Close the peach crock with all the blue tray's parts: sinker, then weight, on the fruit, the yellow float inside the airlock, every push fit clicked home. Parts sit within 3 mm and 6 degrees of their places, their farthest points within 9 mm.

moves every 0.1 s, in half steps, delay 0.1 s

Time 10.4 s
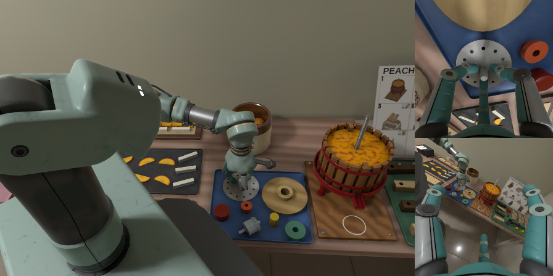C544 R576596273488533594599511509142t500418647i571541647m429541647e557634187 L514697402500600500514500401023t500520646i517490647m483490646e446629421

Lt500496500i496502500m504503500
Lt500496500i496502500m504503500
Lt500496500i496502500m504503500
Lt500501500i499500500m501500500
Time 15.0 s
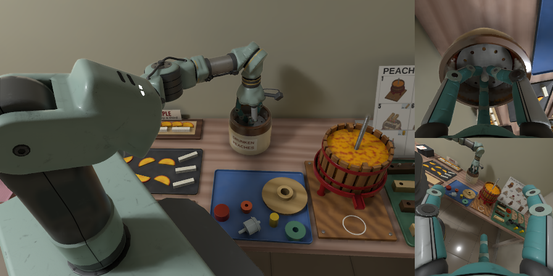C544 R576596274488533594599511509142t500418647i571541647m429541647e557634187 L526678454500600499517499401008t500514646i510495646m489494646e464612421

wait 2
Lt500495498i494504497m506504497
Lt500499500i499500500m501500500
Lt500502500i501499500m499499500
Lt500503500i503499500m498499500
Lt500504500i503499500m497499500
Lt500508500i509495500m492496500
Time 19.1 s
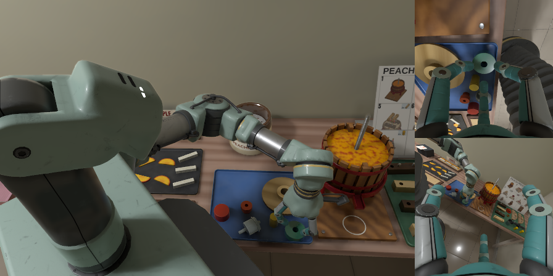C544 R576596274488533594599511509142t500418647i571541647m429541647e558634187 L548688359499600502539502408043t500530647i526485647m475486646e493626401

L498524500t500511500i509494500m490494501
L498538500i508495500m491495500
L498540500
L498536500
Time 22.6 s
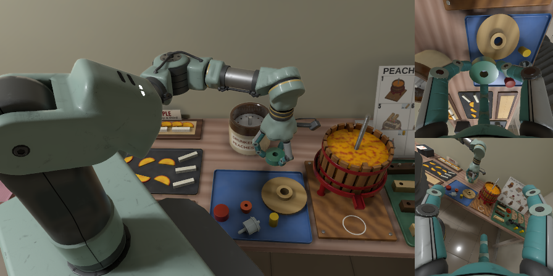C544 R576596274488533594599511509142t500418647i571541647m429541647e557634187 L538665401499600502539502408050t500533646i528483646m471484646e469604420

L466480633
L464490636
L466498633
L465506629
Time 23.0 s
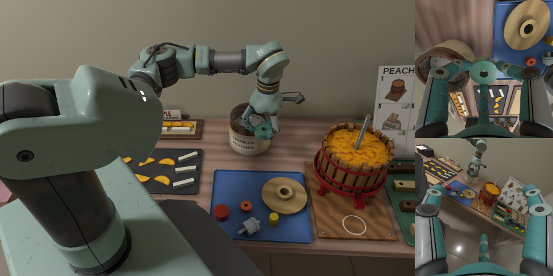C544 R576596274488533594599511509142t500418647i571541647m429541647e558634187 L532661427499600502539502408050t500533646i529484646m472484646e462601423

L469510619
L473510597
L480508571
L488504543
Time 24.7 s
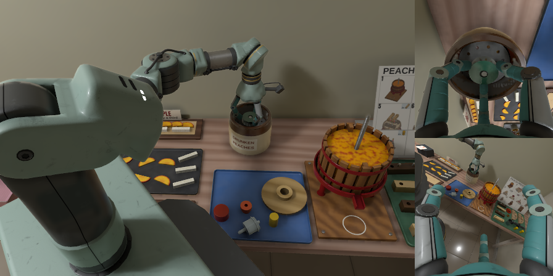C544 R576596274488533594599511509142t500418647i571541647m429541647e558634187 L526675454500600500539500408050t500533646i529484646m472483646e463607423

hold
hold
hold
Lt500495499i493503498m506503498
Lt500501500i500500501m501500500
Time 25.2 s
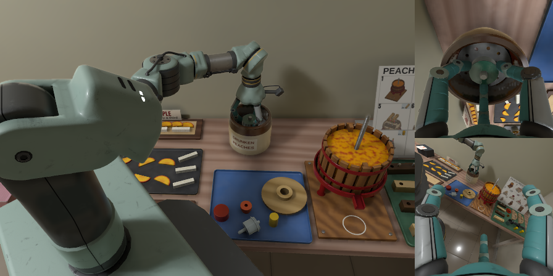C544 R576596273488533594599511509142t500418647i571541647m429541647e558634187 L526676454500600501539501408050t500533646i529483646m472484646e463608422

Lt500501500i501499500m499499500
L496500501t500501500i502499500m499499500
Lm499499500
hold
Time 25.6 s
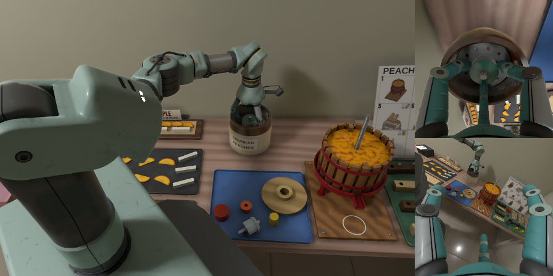C544 R576596274488533594599511509142t500418647i571541647m429541647e558634187 L526676454500600501539501408052t500535647i529483647m471483646e463608422

L496498501
L496492501i502499499
L496480501t500500499m498499499
L496462501i503499499
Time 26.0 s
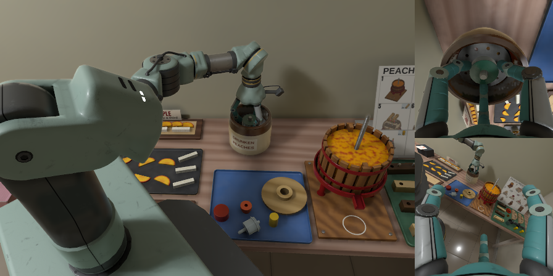C544 R576596274488533594599511509142t500418647i571541647m429541647e558634187 L526676454500600501539501408053t500536647i529483646m471483646e463608422

L496452501
L498452498
L497464496t500500501i500500501m500500501
Lt500501501m500500501
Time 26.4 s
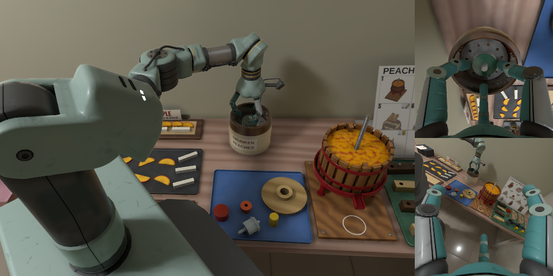C544 R576596274488533594599511509142t500418647i571541647m429541647e558634187 L526670454500600501539501408055t500535646i532482646m469482645e462604423

hold
hold
L503494485500502500500
L508490468m499500500
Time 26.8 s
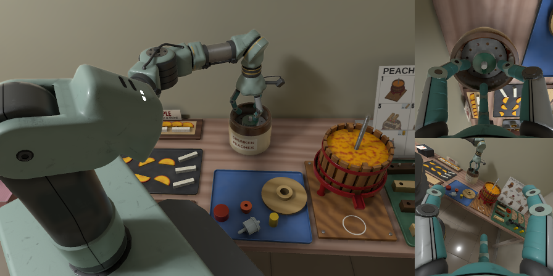C544 R576596274488533594599511509142t500418647i571541647m429541647e558634187 L526668454500600501539501408056t500536647i531482647m469482646e462603423

L515484442500506500500
L521480422500506500500
L529476400500510500500
L533472389500510500500
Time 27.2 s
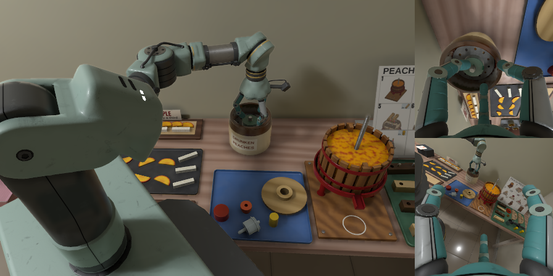C544 R576596274488533594599511509142t500418647i571541647m429541647e558634187 L529665444500600501536501407056t500536647i531482647m468482646e461602423

L535472381498512500500
L535470381498510500500e529498490
L535474379498510500500
L535478381500510500500
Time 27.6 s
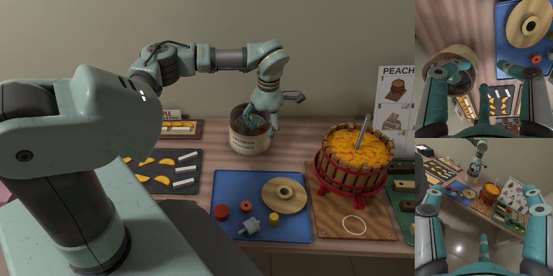C544 R576596274488533594599511509142t500418647i571541647m429541647e558634187 L535661424500600501530501404056t500536647i531482647m468482646e464600423

L535490381500510500500
L536506383498512500500
L533532389498512500500
L529560400498512498500
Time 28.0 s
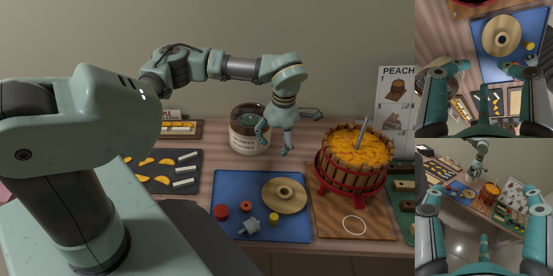C544 R576596273488533594599511509142t500418647i571541647m429541647e558634187 L541660404500600501524501403056t500536647i531482647m468482646e471600420

L521586422500510498500
L513602444500510498500
L506604468500510500500
L503594483498508500500e511566482
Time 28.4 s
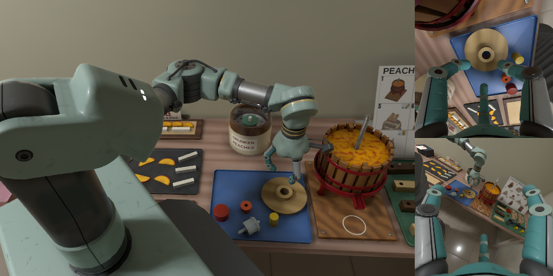C544 R576596273488533594599511509142t500418647i571541647m429541647e558634187 L545672392500600501518501402056t500536647i531482647m468482646e479609416

L501572494500506500500
L498550498500504498500
L498526500
hold
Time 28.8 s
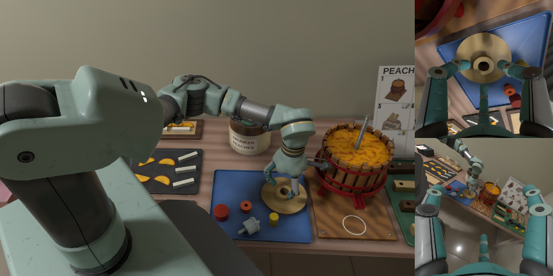C544 R576596274488533594599511509142t500418647i571541647m429541647e558634187 L546687389500600500514500401056t500536647i531482647m468482646e480618413

L496500501500500500500
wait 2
L498508500
L498518500
L496528501
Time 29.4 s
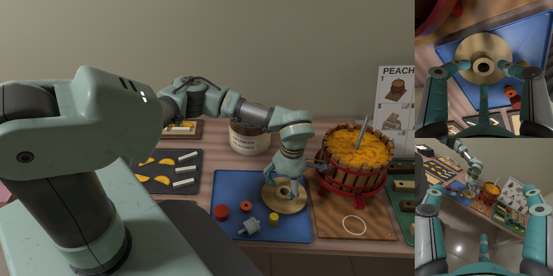C544 R576596274488533594599511509142t500418647i571541647m429541647e558634187 L546688390500600500513500401056t500536647i531482647m468482646e480619413

L496530501
L496528499
L498522498
hold
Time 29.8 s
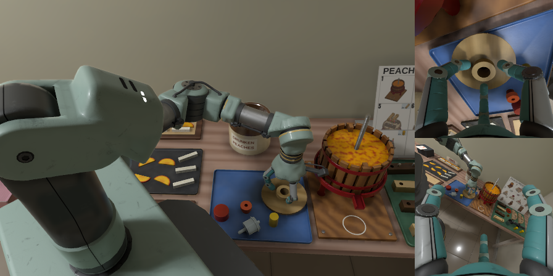C544 R576596274488533594599511509142t500418647i571541647m429541647e558634187 L546694390500600500513500401056t500536647i531482647m468482646e480622412

L498504500
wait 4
L496500501i500499500
hold
Li501499500
hold
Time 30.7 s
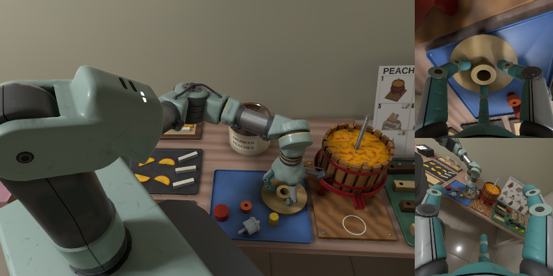C544 R576596273488533594599511509142t500418647i571541647m429541647e558634187 L546695390500600500513500401056t500536647i531482646m468482646e480623412

hold
Lt500491500i493503501m507504501
Lt500494499i493504499m507504499
Lt500480493i475514490m524513490
Lt500470485i463521477m536521477
Lt500468483i462521475m538522474
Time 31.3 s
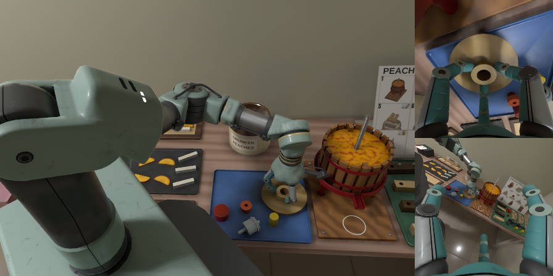C544 R576596274488533594599511509142t500418647i571541647m429541647e558634187 L546696390500600500513500401042t500529645i525486645m474485645e480623412

Li463520476
Li464520476
Lm537523475
L496488503
L495470505
L491444516
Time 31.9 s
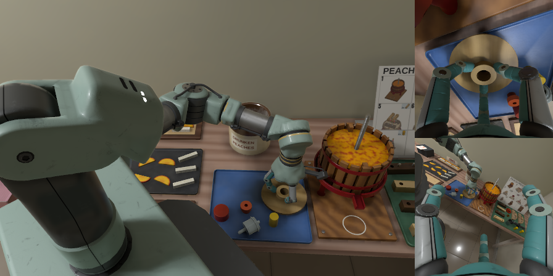C544 R576596274488533594599511509142t500418647i571541647m429541647e558634187 L546696390500600500513500401041t500528645i524486645m475485645e480623412

L488420531
L483400548
L478390562500498500500
L474386573e469434527
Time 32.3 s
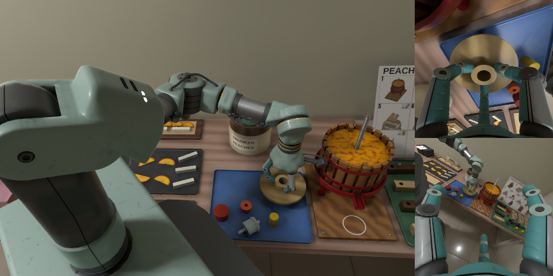C544 R576596274488533594599511509142t500418647i571541647m429541647e558634187 L544685394500600500513500401040t500528645i523485645m474486645e477616415

L471392581e460434526
L468406594500498500500e458444523
L464424607i466522476
L461442618500496500500
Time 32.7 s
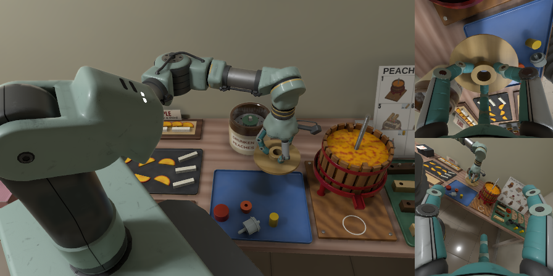C544 R576596274488533594599511509142t500418647i571541647m429541647e558634187 L540667407500600500514500401040t500528645i523485645m474486645e470604420

L458460625
L454480628
L455492630500498500500
L458502625
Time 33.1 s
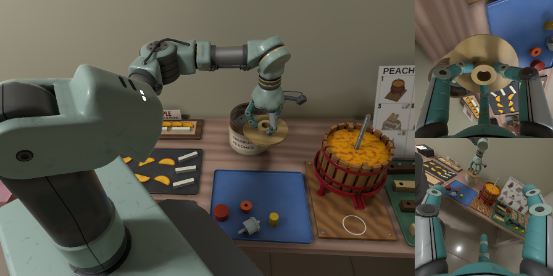C544 R576596274488533594599511509142t500418647i571541647m429541647e558634187 L534659428500600500516500401040t500528645i523485645m474486645e463598423

L462508614
L468510594i466523476
L475508570502498500500
L484504544
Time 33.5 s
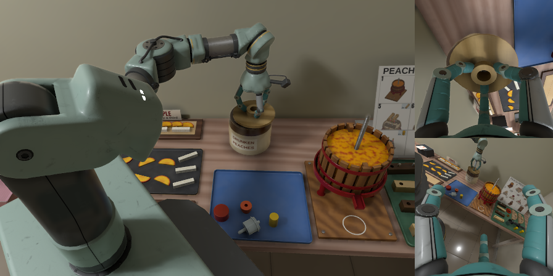C544 R576596274488533594599511509142t500418647i571541647m429541647e558634187 L528660448500600499517499401040t500528645i523486645m474486645e461598424

L490500520
hold
hold
L498496498
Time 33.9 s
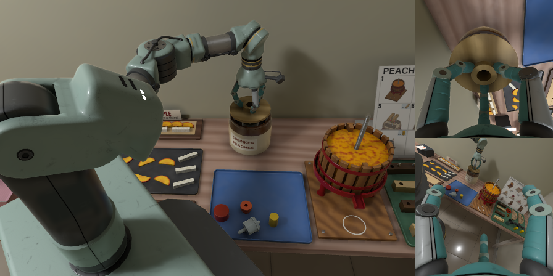C544 R576596274488533594599511509142t500418647i571541647m429541647e558634187 L526661454500600500517500402040t500528645i524486645m474486645e462598423

hold
L500502498
L500510498i467524476
L502520498
L500524498
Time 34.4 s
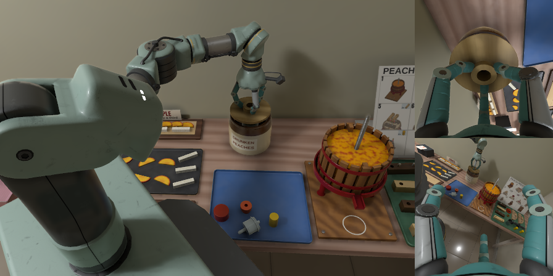C544 R576596274488533594599511509142t500418647i571541647m429541647e558634187 L526663454500600500517500402040t500528645i524486645m475486645e462598423

L500524498
L498524498
L498524498
L496530499
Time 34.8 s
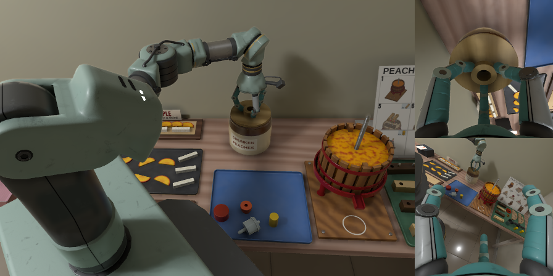C544 R576596273488533594599510509142t500418647i571541647m429541647e558634187 L526666454500600500518500402040t500528645i524487645m475486645e462601423

L496536499
L498540500i463521474m537521475
L498544500
hold
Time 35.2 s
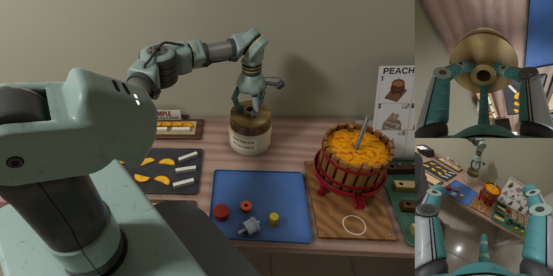C544 R576596273488532594599510509142t500418647i571541647m429541647e558634187 L526666454501600501518501402040t500527645i524486645m475485645e463601423

L496538501
L496526501
L496512501
L496502501
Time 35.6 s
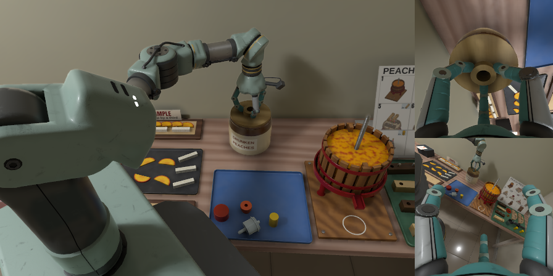C544 R576596273488533594599511509142t500418647i571541647m429541647e558634187 L526666454501600501517501401040t500527644i524486645m474485644e464601423

L496496501
hold
hold
Li464521475
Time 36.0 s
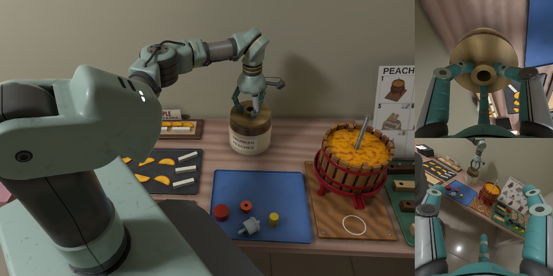C544 R576596274488533594599511509142t500418647i571541647m429541647e558634187 L526666454500600500517500401040t500528645i524486645m474486645e463601423

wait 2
L498508500
L498520500
L498532500
L496544501500500500500
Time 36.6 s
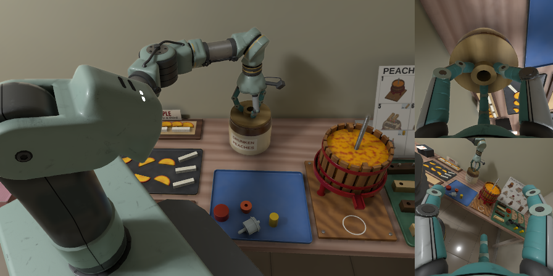C544 R576596273488533594599511509142t500418647i571541647m429541647e558634187 L526666454500600501517500401040t500528645i524486645m474486645e463601423

L496552501
L496558501
L496560501
L496558503
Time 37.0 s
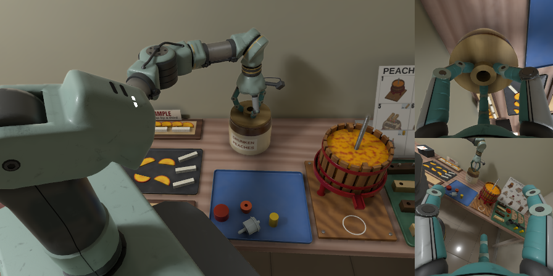C544 R576596272488532594599510509142t500418647i571541647m429541647e558634187 L526666454501600501517501401040t500527644i524485645m474485644e463602423

L496544503
L496526503
L496510501
L496498501
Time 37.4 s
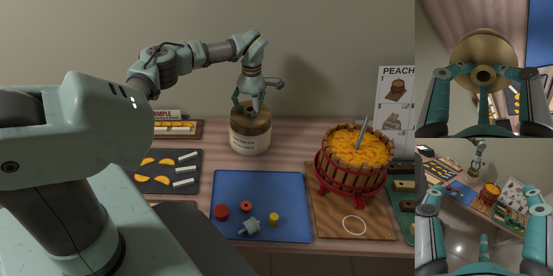C544 R576596273488532594599510509142t500418647i571541647m429541647e558634187 L526666454501600501517501401040t500527644i524485645m474485644e464601423

L496496501
hold
hold
hold
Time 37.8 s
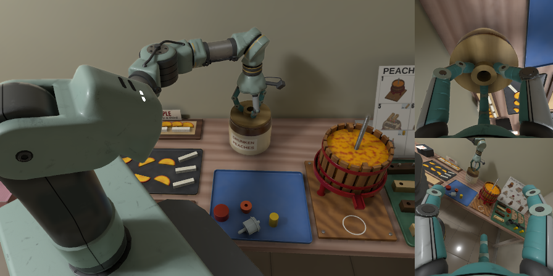C544 R577596274488533594599511509142t500418647i571541647m429541647e558634187 L526666454500600500517500401040t500528645i523486645m474486644e463601423

hold
L496494501
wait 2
Lt500476490i472517484m530517484
Lt500492497i489506496m511506496
Lt500501500i500499500m499500500
Lt500502500i501499500m499499500
L498496498i501499500m499499500
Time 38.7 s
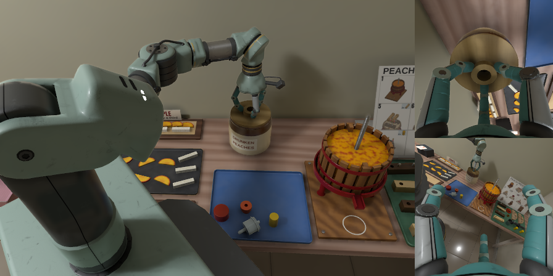C544 R576596274488533594599511509142t500418647i571541647m429541647e558634187 L526666454500600500517500401042t500529645i524486645m474486645e462600423

hold
L497496496t500499499
L497482495
L495468487i499500499
L492458463500494500500e482486504
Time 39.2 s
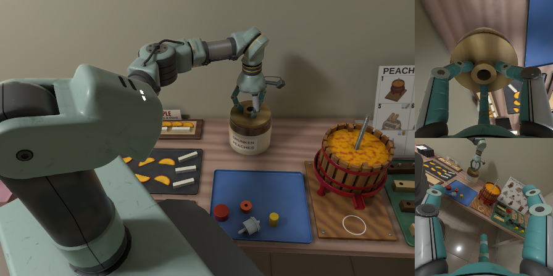C544 R576596274488533594599511509142t500418647i571541647m429541647e558634187 L526665454500600501517501401046t500531645i526484646m472485645e462600423

L489460435500486500500e469490510
L485476407500476500500t500502501i503499501m500499500e461502510
L484492389498470500500t500503502m499499501
L481512377498468500500t500503501i504498501m498498501
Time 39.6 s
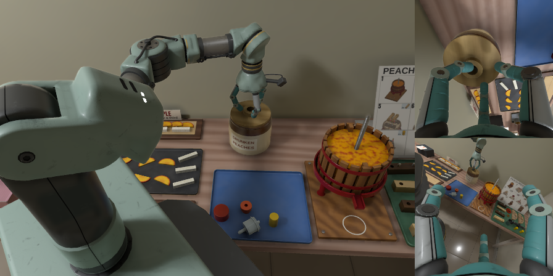C544 R576596274488533594599511509142t500418647i571541647m429541647e558634187 L525659445501600501524501403046t500531645i526484645m472484645e457598425

L481522373498466500500t500502501
L481528375500466500500
L481534375498466500500t500501501
L481534377498466500500t500501500
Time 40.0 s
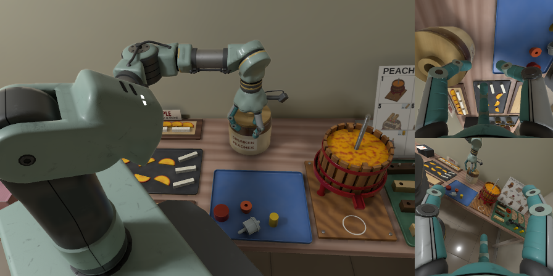C544 R576596274488533594599511509142t500418647i571541647m429541647e558634187 L523661427500600501540501408052t500534646i529483646m470483646e451601426

L481538377498466500500
L482540379498466500500i501500501
L482546381500466500500e524558487
L483554385498466500500
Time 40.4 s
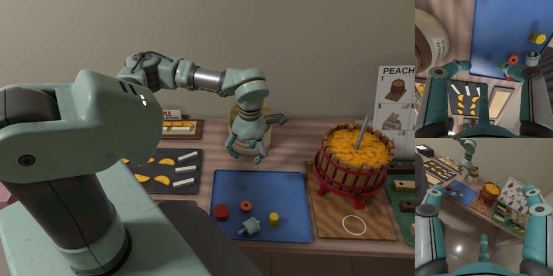C544 R576596274488533594599511509142t500418647i571541647m429541647e558634187 L519669403500600501559500419053t500535646i530482646m470483646e452608425

L485560393500468500500
L487568415498470500500
L489566437500474500500
L492556463500480498500
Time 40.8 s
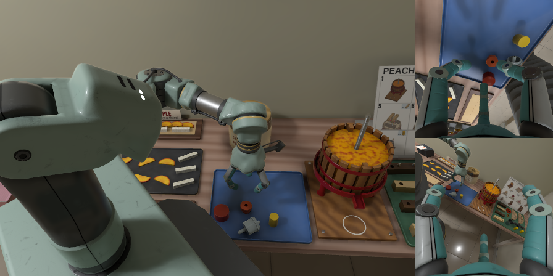C544 R576596274488533594599511509142t500418647i571541647m429541647e558634187 L517679385500600500573501432054t500535646i531482647m470483646e457619422

L494542481500488498500
L495524495
L496510501
L496502501500498500500
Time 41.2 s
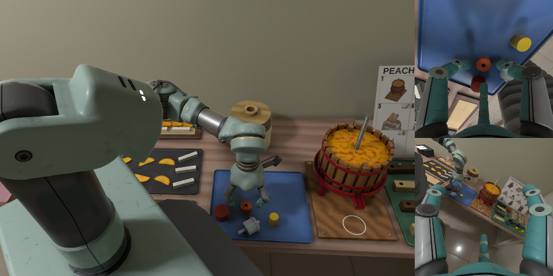C544 R576596274488533594599511509142t500418647i571541647m429541647e558634187 L516687380500600500579500439054t500535646i531482647m470483646e458625420

hold
hold
L498508500
L498518500
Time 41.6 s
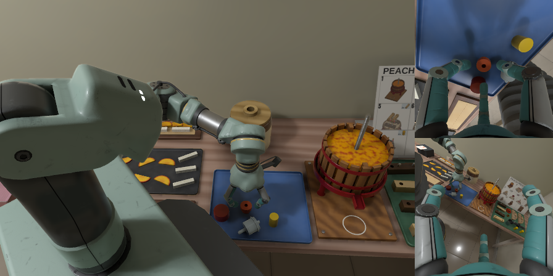C544 R576596274488533594599511509142t500418647i571541647m429541647e558634187 L516688380500600500580500440054t500535646i531482647m470483646e458626420

L498528498
L498532500
L498528500
L498524500
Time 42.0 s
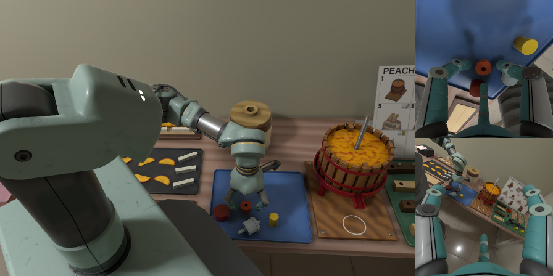C544 R576596274488533594599511509142t500418647i571541647m429541647e558634187 L516692380500600500580500440054t500535646i531482647m470483646e458628419

hold
hold
hold
hold
